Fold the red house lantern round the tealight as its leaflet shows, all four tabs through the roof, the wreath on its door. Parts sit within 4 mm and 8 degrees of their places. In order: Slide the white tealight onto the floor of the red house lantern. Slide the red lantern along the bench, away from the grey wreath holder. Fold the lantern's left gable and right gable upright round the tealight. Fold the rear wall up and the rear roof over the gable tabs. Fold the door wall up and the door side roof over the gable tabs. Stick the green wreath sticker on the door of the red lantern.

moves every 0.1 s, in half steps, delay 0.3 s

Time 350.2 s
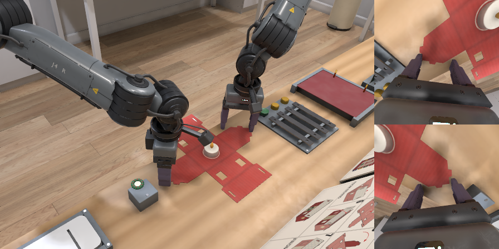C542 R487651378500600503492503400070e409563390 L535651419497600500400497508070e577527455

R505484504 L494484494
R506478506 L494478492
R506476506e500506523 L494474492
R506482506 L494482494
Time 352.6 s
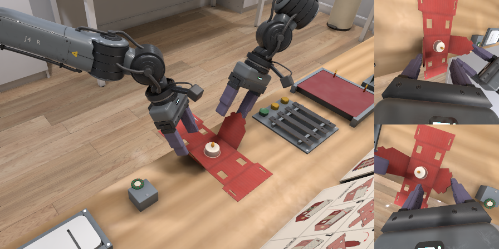C542 R500634387544589487466503406070e390558390 L526628405460585466428448455070e587523479

R524498510491528484500e535516521 L487492489492494516500
R525498508489528483500e545516518 L491492489493496514500
R521500505488528485460e548518527 L491496489494496513494
R512510496487526489460 L496504492492498510500
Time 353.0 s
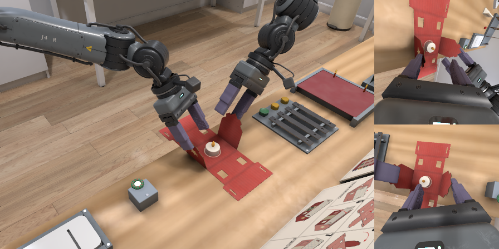C542 R506633389550582472448503415070e394559390 L523626402451577458440436452070e586525483

R503522486486524491460 L498514499494500506500
R494524481489520494500 L500518500496500505500
R486524485496514499460 L498518499496500505500
R485532488502510501460 L501516498497500503500
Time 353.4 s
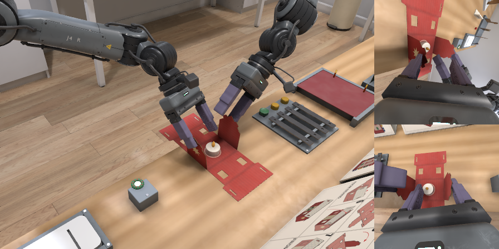C542 R509634389551573454432502427063e403563396 L522626401446570453447428455070e585527484

R486536491 L501514498
R495524490502502501500
R493514491
L500500500
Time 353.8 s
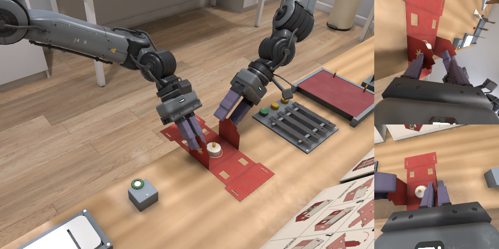C542 R506639386547570446425500434006e406564401 L522630400444567452449426457064e583529484

R494514494
hold
hold
L495502490496498505500
